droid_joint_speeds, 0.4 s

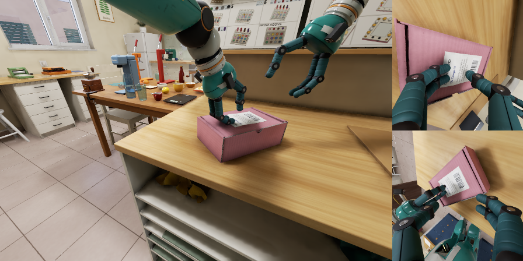R joints 78 78 -71 77 -54 73 -63, 528 -331 1002, 10 51 -86, -27 -81 -51, 70, tips 0 -44 146, 12 43 147, -12 43 147. L joints 103 9 -99 52 -61 37 -16, 552 -212 920, 20 -53 -82, 28 -77 57, 28, tips 0 24 146, 12 -21 146, -12 -22 146. Torso joints 484. Base. Head -13 28. Camera 196 -21 1069, 86 -20 -47, -23 -97 0

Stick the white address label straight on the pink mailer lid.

[0.43, -0.47, -0.34, -0.38, -0.52, 0.06, 1.46, 0.12, 0.000, -0.025, 0.001, 0.000, 0.022, 0.000, 0.000, 0.023, 0.001, 0.00, 0.00, 0.00, 0.00, 0.00, 0.00, 0.00, 0.70, 0.000, 0.000, 0.000, 0.000, -0.003, -0.001, 0.000, -0.003, -0.001, 0.000, 0.000, 0.000, 0.000, 0.00, 0.00]
